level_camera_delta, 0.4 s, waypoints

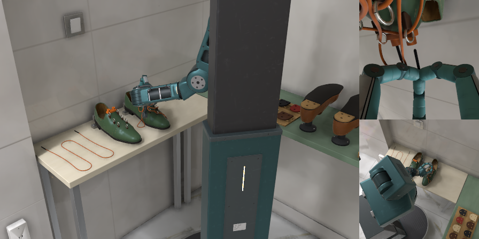R -178 777 1683, -30 5 95, -74 -65 -20, 0, tips 0 -7 137, 7 4 136, -6 4 136. Base. Camera 934, -1 49 87, 100 1 0

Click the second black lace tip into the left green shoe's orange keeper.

R501500500500500501501t500507495i491495493m507496494 B500500500
